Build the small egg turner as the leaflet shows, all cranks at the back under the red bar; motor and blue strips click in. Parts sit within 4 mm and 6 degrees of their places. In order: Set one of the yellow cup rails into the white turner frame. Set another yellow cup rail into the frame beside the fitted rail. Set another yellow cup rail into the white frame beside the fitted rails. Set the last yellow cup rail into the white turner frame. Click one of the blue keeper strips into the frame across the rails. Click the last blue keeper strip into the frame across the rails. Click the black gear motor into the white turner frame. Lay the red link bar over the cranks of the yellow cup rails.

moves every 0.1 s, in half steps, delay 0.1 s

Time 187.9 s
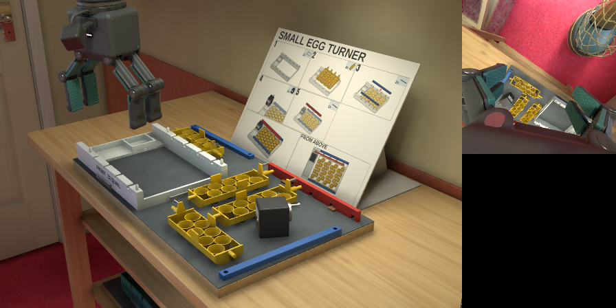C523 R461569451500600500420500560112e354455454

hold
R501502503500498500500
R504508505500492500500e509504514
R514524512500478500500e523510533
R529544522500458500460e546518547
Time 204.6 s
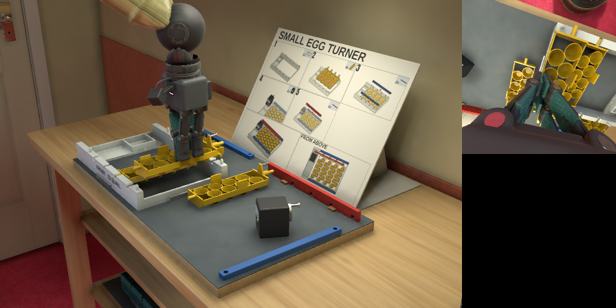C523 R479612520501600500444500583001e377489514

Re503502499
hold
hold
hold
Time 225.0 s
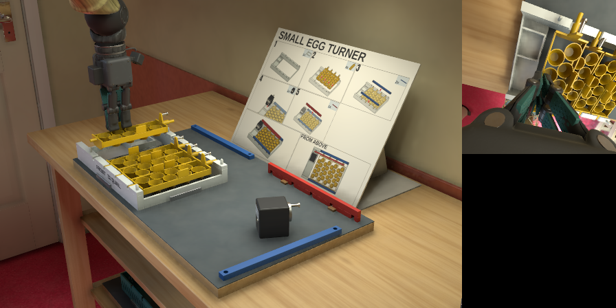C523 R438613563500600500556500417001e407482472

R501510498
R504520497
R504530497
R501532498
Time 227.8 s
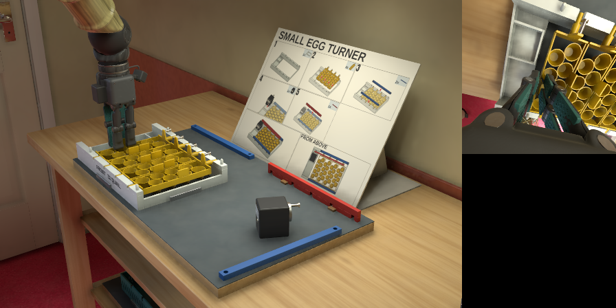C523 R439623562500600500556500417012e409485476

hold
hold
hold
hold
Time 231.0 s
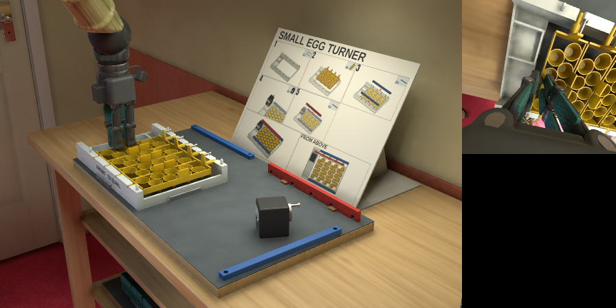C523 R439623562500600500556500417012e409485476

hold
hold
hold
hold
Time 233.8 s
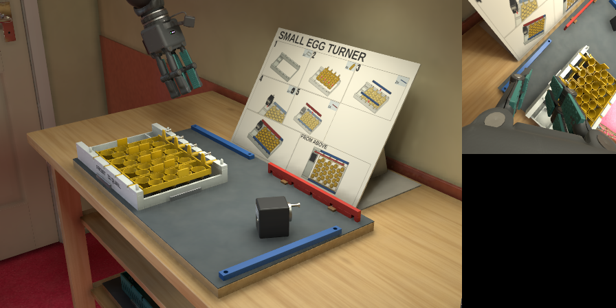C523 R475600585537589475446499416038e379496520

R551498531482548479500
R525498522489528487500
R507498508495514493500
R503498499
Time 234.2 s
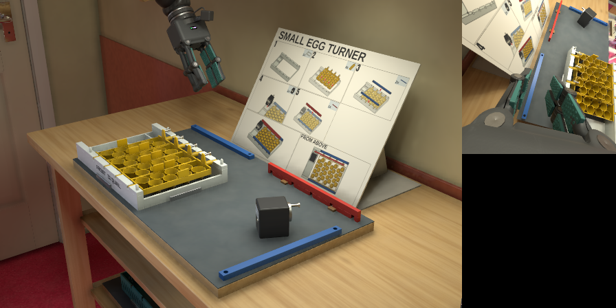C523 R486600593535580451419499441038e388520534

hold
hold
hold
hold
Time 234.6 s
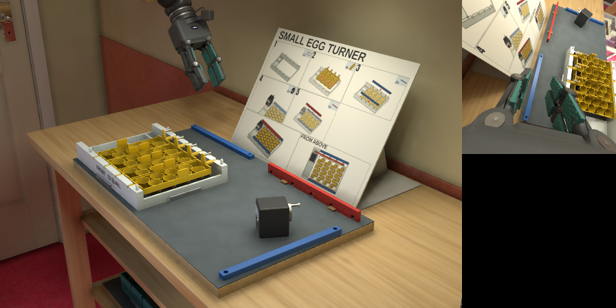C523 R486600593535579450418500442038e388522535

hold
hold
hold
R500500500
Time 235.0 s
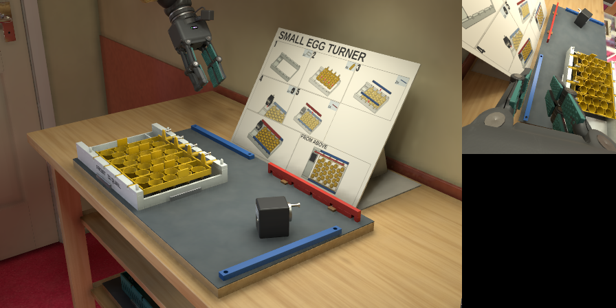C523 R486600593535579450418500442038e388522535

R503500499
hold
hold
hold
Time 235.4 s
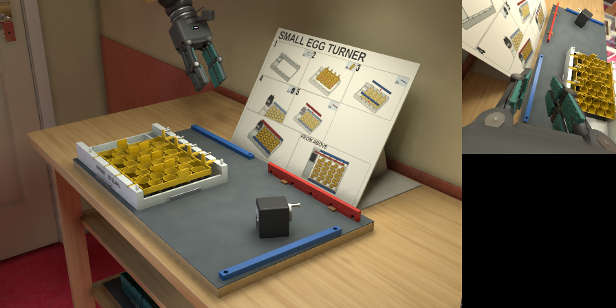C523 R487600593535579450418500442038e388522535

hold
hold
hold
hold
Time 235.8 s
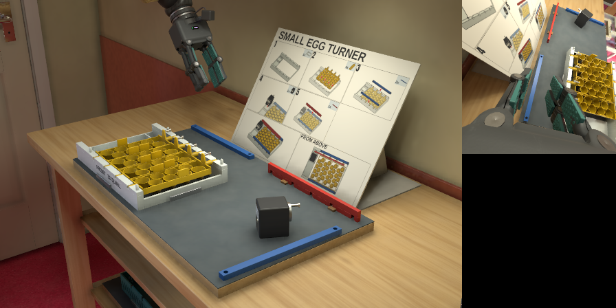C523 R487600593535579450418500442038e388522535

R504514493500500500483
R511532483
R522552466
R530566457500498500500
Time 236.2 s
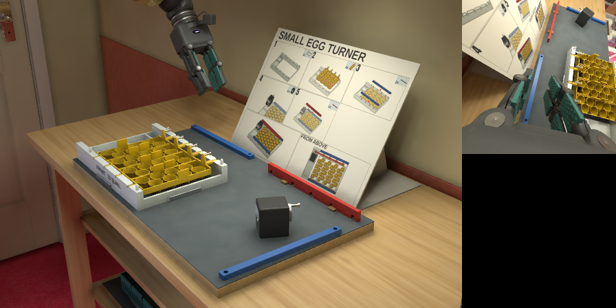C523 R488603591535579450418500442022e389522535

R525574461
R516574474
R507566488
R501554498
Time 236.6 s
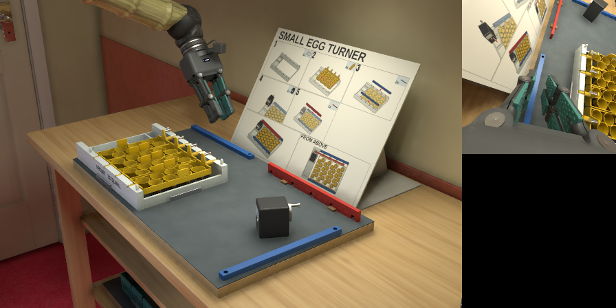C523 R493619583536579450419500442021e393526535

R497540501
R497528501
R500514500
R500506500
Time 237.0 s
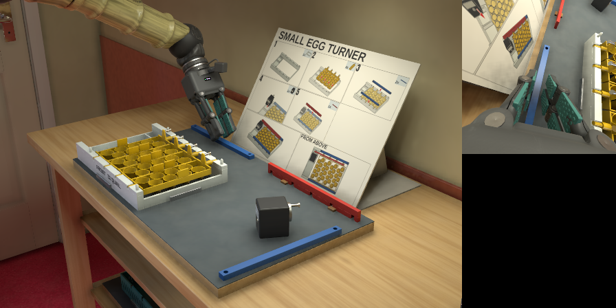C523 R493628583536579450419500442021e394530536

hold
R498500499500500500486
hold
hold
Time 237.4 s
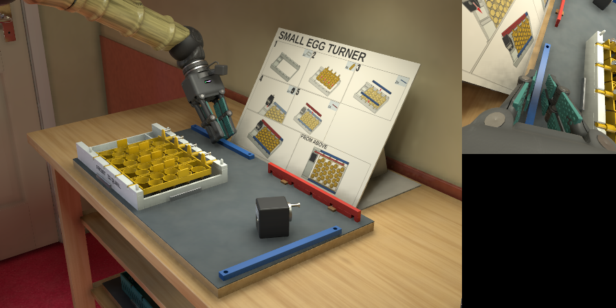C523 R493629583536579450419500442016e394531536

hold
hold
hold
hold
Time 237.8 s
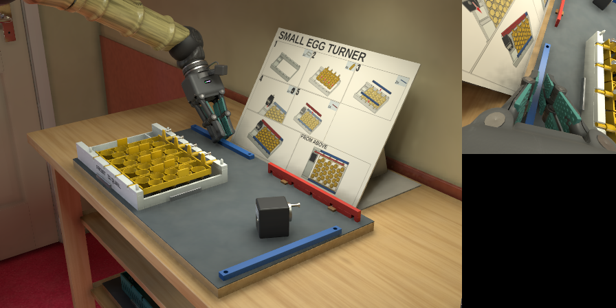C523 R493629583536579450419500442013e394531536

R500492500
R500482500
R497460496
R493442492
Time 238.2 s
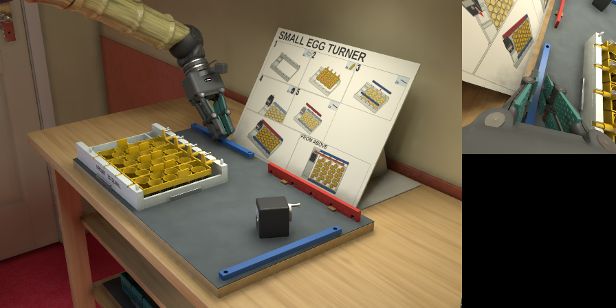C523 R493628583536579450419500442013e394530536

R484432471
R470440446
R457460419500502500500
R448480405499504502500
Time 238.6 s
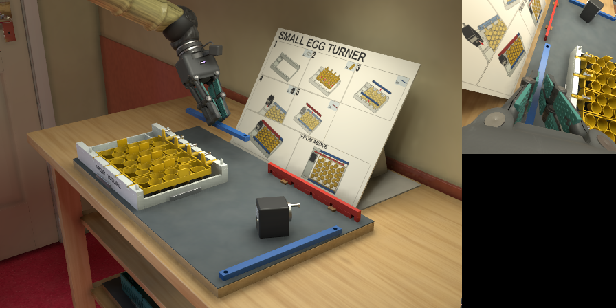C523 R490615576536579450419500442013e389517532

R452492411
R461498428
R477504454
R489508478
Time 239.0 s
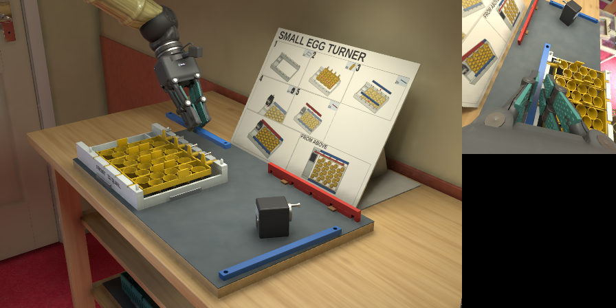C523 R480612558535579450418500442013e379501525

R496508495500502500500
hold
hold
hold
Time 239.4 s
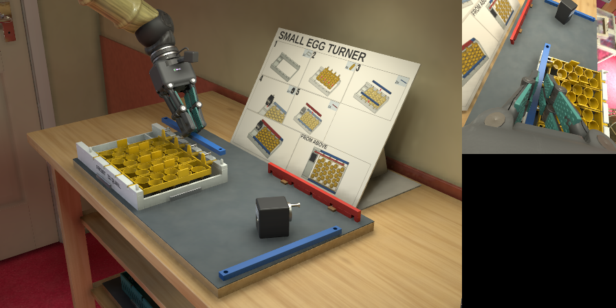C523 R479614555535579450418500443013e379500524

hold
hold
hold
hold
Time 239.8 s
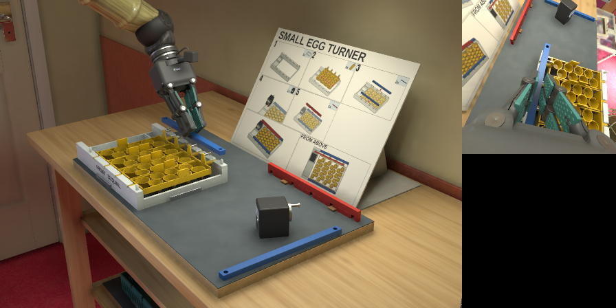C523 R479614555535579450418500443013e379500524

hold
hold
hold
hold
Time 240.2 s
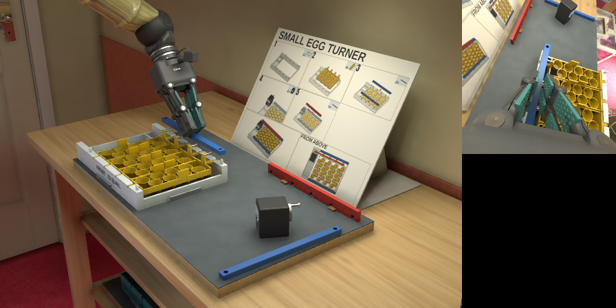C523 R479614555535579450418500443013e379500524

hold
hold
hold
hold
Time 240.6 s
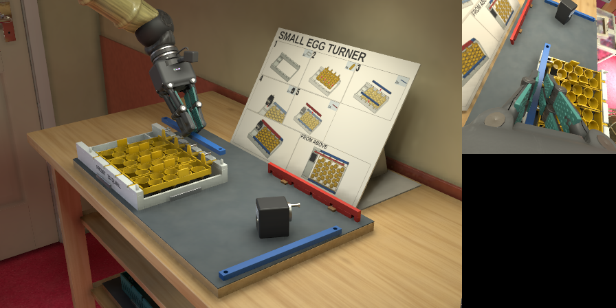C523 R479614555535579450418500443013e379500524

hold
hold
hold
hold
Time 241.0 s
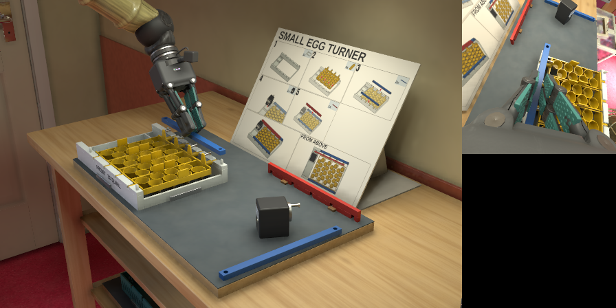C523 R479614555535579450418500443013e379500524

hold
hold
R501500498
R503502499
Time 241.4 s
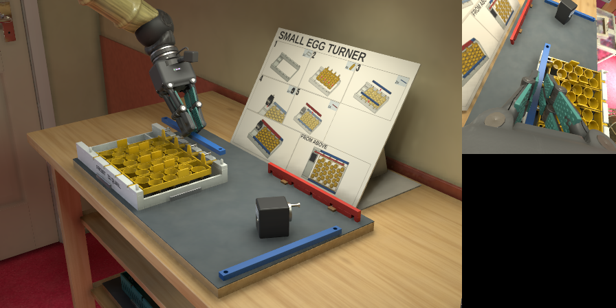C523 R479614555535579450418500443013e379500524

R503506499500502500500
R500510500
R500510500
R500510500
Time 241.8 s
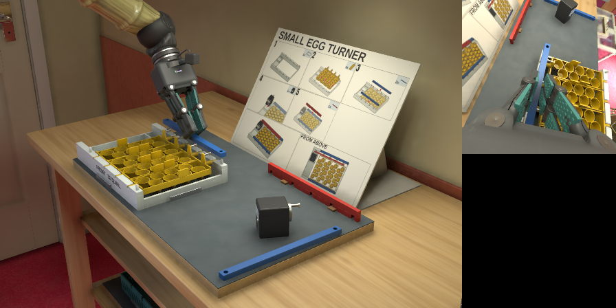C523 R479615555534579449417500444013e379501525

R498510499
R498512499
R500510500
R500510500
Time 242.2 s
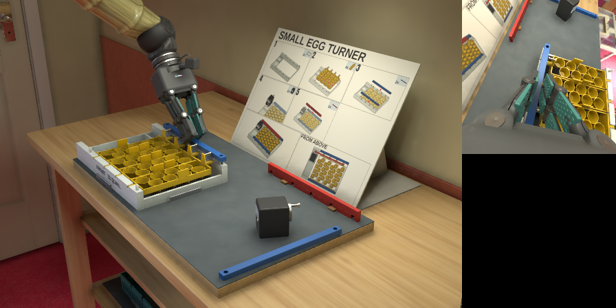C523 R479618555535579449417500444013e380502526

R500510500
R500512500
R498512499
R498518499
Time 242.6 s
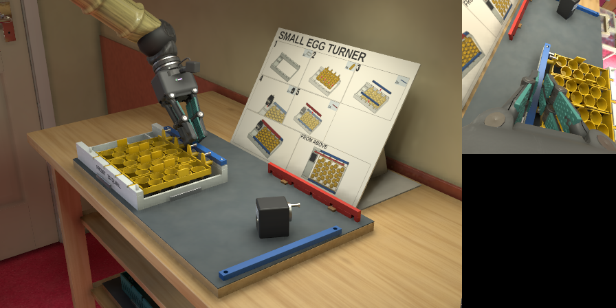C523 R479619555534579449417500444013e380503526

R500522500
R500526500
R498530499
R502502501
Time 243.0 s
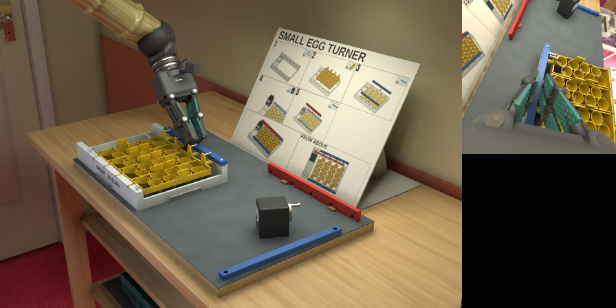C523 R479620555535579449417501444013e381504527

hold
R500502500
hold
hold
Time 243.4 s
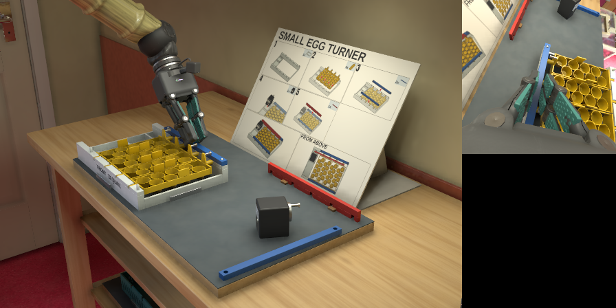C523 R479620555535579449417500444013e380504526

hold
R496500498
R496496498499500502500
hold
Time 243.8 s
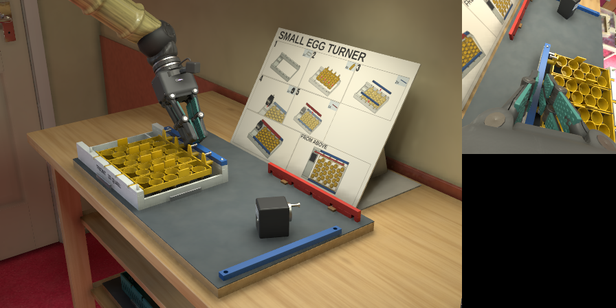C523 R479620555535579449417500444013e380503526

hold
hold
R499500502
R499502502500500500510
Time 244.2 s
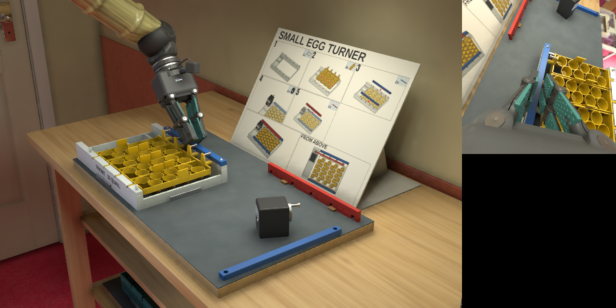C523 R479620555534579449417500444013e380503526

R499502502500500500506
hold
hold
hold
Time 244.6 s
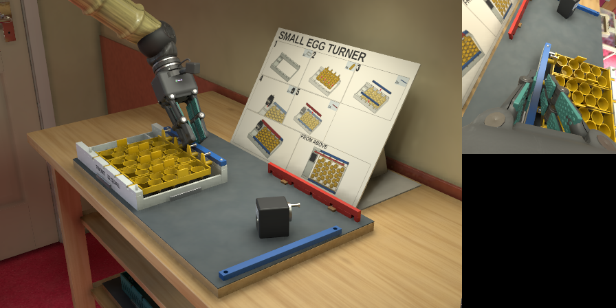C523 R479620555534579449417500444019e380504526

R498500499
hold
hold
hold
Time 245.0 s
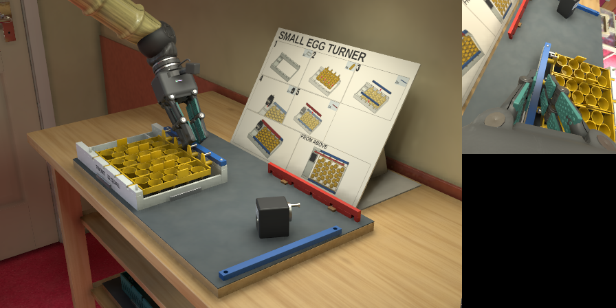C523 R479620555534579449417500444019e380504526

hold
hold
hold
hold
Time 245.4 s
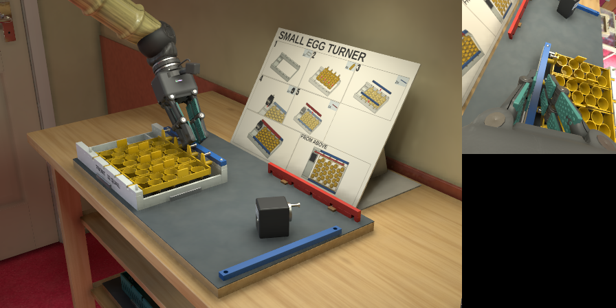C523 R479620555534579449417500444019e380504526

hold
hold
hold
hold
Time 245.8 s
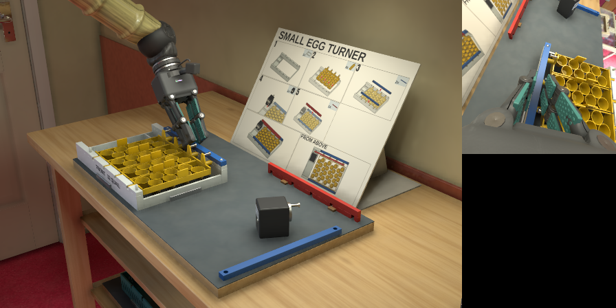C523 R479620555534579449417500444019e380504526

hold
hold
hold
hold
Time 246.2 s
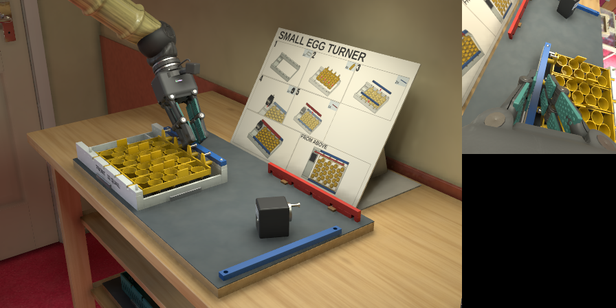C523 R479620555534579449417500444019e380504526

hold
hold
hold
hold
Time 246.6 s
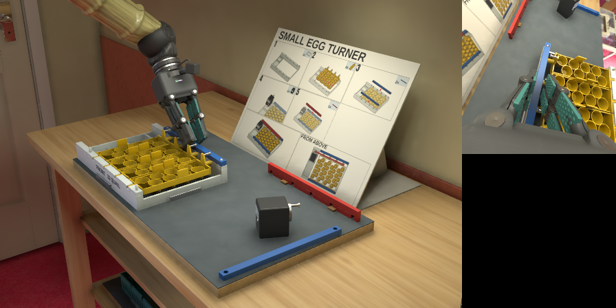C523 R479620555534579449417500444019e380504526

hold
hold
hold
R500492500
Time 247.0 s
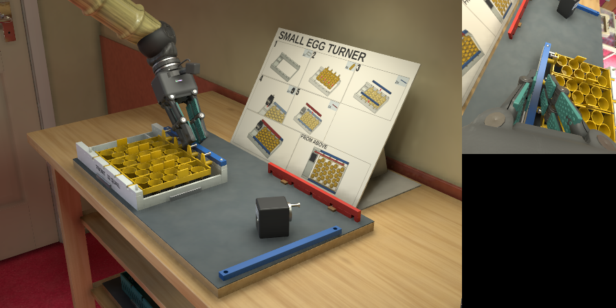C523 R479620555534579449417500444019e380504526

R500482500
R500464500
R499452497500500500519
R500452487500506500500
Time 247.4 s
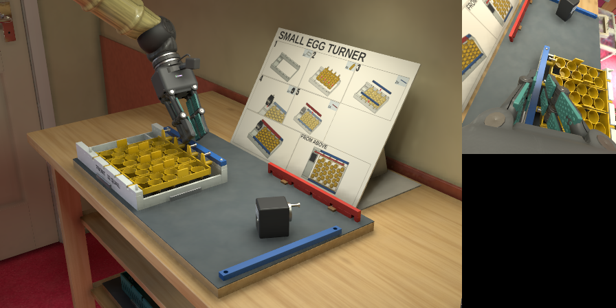C523 R479616555534579449417500444019e380502525

R506462471502512501500
R515482442506524505500
R522496415512538507500
R527504392517548507500
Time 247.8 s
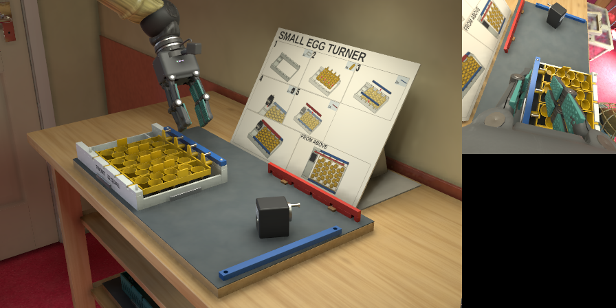C523 R481608548528580448412500452038e381497519

R527506383520552506500
R527504381522554505500
R527504381523554503500
R528504382522554500500
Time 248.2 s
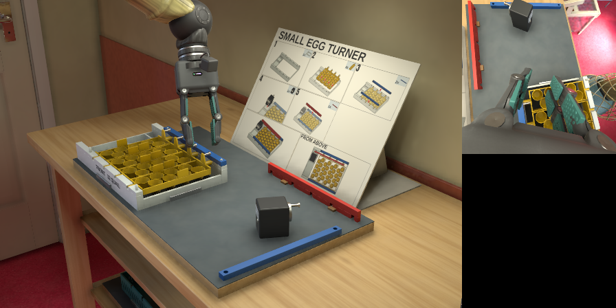C523 R487609524505589454401500489038e394491504

R530504383523552499500
R529502384522552496500
R528502382522554493500e530476412
R527502383521554491500
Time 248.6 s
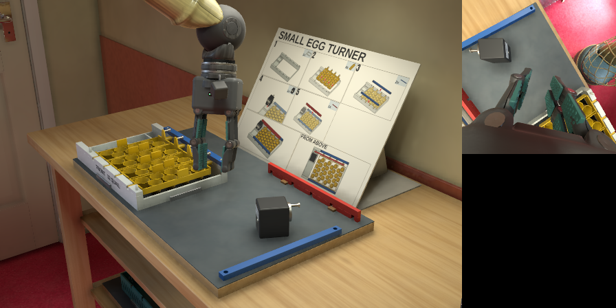C523 R493610498491595471404500529038e405485483

R531500385520552488500
R531500385518552487500
R529500389516552486500
R525500405512544486500
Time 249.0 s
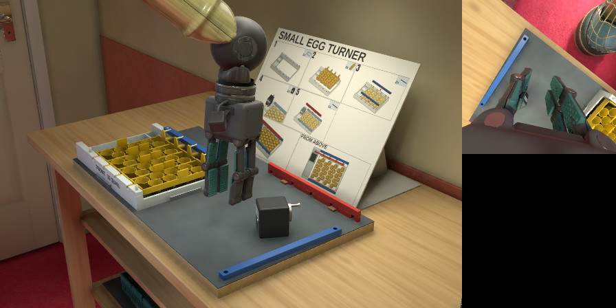C523 R500610472491599491424499565038e410481463

R521498425509534487500
R513498453505522491500
R506498476500510496500
R501498494499504497500
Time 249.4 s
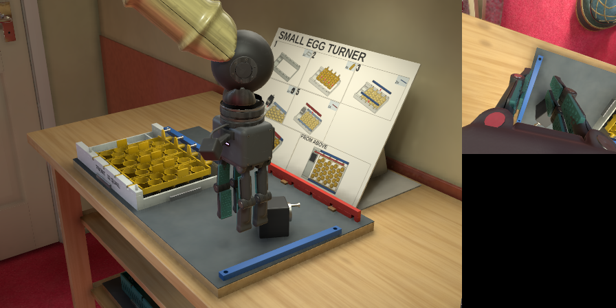C523 R505610455499600500444499583038e411479451

R499498502
hold
hold
hold
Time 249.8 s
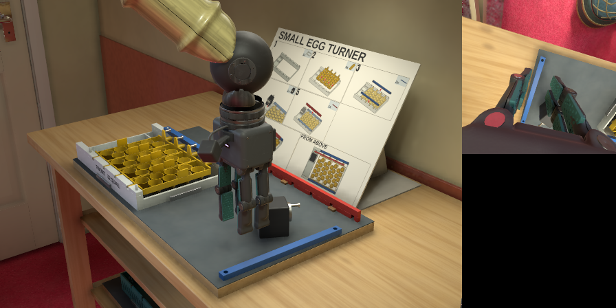C523 R505610454500600500446500584038e410479451

hold
hold
hold
R497498501
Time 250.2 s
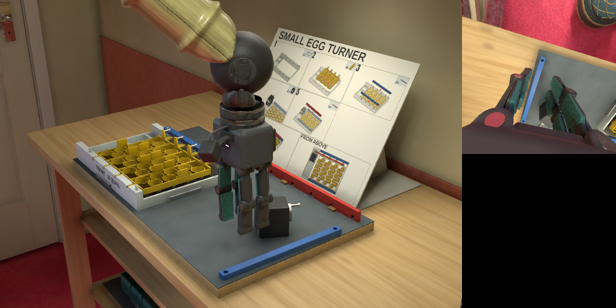C523 R505610454500600500446500584038e410479451

hold
hold
hold
hold
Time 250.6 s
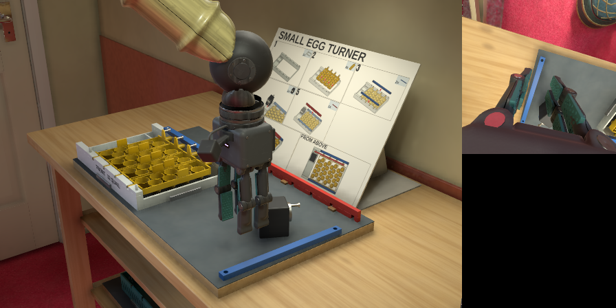C523 R505610454500600500446500584038e410479452

hold
hold
hold
R506500505500500500483
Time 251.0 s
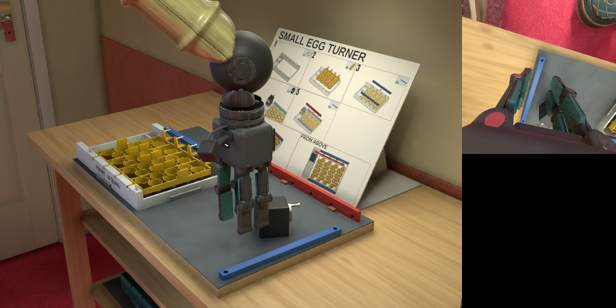C523 R505610454500600500446500584038e410479452

R517502511
R534516522
R548534530
R549552528
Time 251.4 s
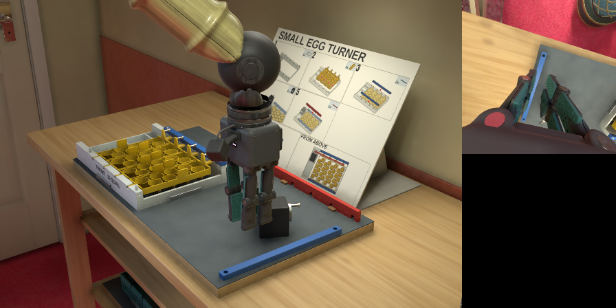C523 R509612457499600500445500584021e413481453

R538560522
R519556512
R504548505e523526512
R497536501e515518510
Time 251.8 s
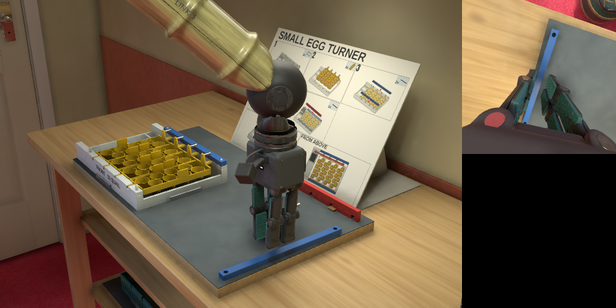C523 R517624461499600499446500584021e423491456

R497528501e510512503
R498516499
R498506499
R499500502
